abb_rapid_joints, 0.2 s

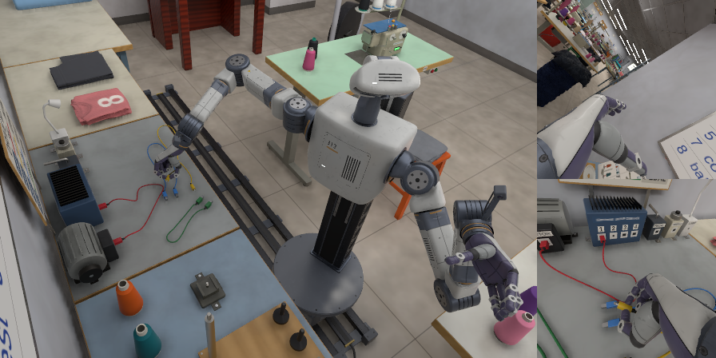R joints 82 106 -97 118 60 -48 92, 424 -520 860, 26 36 -89, 54 -83 -18, 1, tips 17 35 106, 18 57 108, 7 45 63, -10 43 56, -22 42 51. L joints 30 44 30 143 23 -89 114, 448 433 1268, 96 -23 13, -24 -97 1, 96, tips 15 12 123, 21 -106 124, 4 -106 125, -13 -107 122, -28 -104 102. Torso joints 619. Base. Camera 984 300 1851, -58 -39 -71, -62 78 8
T_ROB_R: MoveAbsJ [81.9,105.7,-97.3,117.6,59.7,-48.4,92.1], vmax, fine, tool0;
T_ROB_R: g_MoveTo 1.3;
T_ROB_R: Set_thumb [17.4,34.6,106.4];
T_ROB_R: Set_index [18.5,57.0,107.6];
T_ROB_R: Set_middle [6.8,44.8,63.0];
T_ROB_R: Set_ring [-10.1,43.1,56.1];
T_ROB_R: Set_little [-21.9,42.1,51.2];
T_ROB_L: MoveAbsJ [30.4,43.8,30.0,142.5,23.2,-89.0,113.9], vmax, fine, tool0;
T_ROB_L: g_MoveTo 96.0;
T_ROB_L: Set_thumb [15.0,12.0,123.1];
T_ROB_L: Set_index [21.1,-105.7,124.2];
T_ROB_L: Set_middle [4.0,-106.2,125.3];
T_ROB_L: Set_ring [-12.6,-106.9,121.5];
T_ROB_L: Set_little [-28.2,-104.4,102.2];
Set_torso [619.0];
Set_base [0.0,0.0,0.0];

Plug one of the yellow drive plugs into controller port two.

T_ROB_R: MoveAbsJ [82.5,100.3,-95.8,112.7,59.9,-54.8,100.9], vmax, fine, tool0;
T_ROB_R: g_MoveTo 0.0;
T_ROB_R: Set_thumb [18.3,40.7,103.5];
T_ROB_R: Set_index [20.0,50.5,104.1];
T_ROB_R: Set_ring [-10.2,43.0,56.2];
T_ROB_R: Set_little [-21.5,42.1,51.2];
T_ROB_L: MoveAbsJ [30.4,43.8,30.1,142.5,23.3,-89.1,113.9], vmax, fine, tool0;
Set_base [0.0,0.1,0.0];
